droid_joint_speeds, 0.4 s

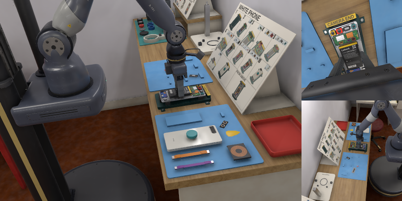R joints 0 46 103 0 30 -1, 454 1 45, 1 0 -100, 2 -100 0, 53. Torso joints 505. Base. Camera 316 -914 593, 2 85 -53, 99 -10 -12

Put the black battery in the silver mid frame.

[0.00, 0.04, -0.01, 0.00, -0.03, 0.00, 0.55, 0.000, 0.000, 0.000, 0.000]
